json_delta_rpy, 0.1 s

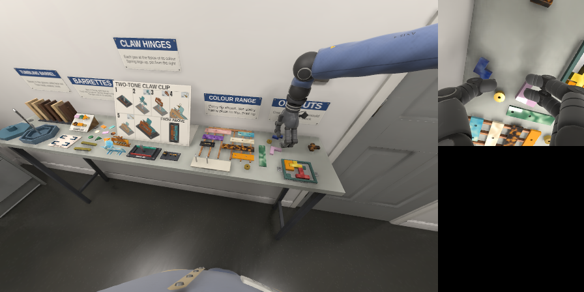R 747 -223 34, -2 -1 -100, -97 -24 2, 50, tips 0 -37 160, 15 35 162, -15 35 162. Base. Camera 138 7 541, 71 11 -69, 15 -99 0

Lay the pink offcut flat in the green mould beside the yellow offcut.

{"arm": {"position": {"x": -5.8, "y": 2.0, "z": 0.9}, "rotation": {"roll": 0.0, "pitch": 0.0, "yaw": -8.7}}}
